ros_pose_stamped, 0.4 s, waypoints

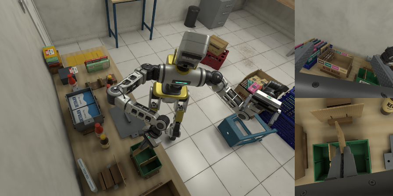R 504 -216 202, 31 -40 -86, -79 -61 0, 2. L 421 266 497, 76 -65 -7, -65 -76 -5, 110. Base. Camera 800 -252 1067, -59 5 -81, -5 99 9
right_pose: {position: {x: 0.5036, y: -0.2165, z: 0.2016}, orientation: {x: 0.865, y: -0.428, z: 0.236, w: 0.114}}
right_gripper: {position: 0.0025}
left_pose: {position: {x: 0.4214, y: 0.2661, z: 0.4968}, orientation: {x: 0.679, y: -0.271, z: 0.646, w: 0.218}}
left_gripper: {position: 0.1100}
base: {forward: 0.0000, left: 0.0000, turn_left: 0.000}

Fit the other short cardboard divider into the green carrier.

right_pose: {position: {x: 0.4905, y: -0.2013, z: 0.1717}, orientation: {x: 0.839, y: -0.479, z: 0.224, w: 0.129}}
right_gripper: {position: 0.0000}
left_pose: {position: {x: 0.4214, y: 0.2660, z: 0.4968}, orientation: {x: 0.679, y: -0.271, z: 0.646, w: 0.218}}
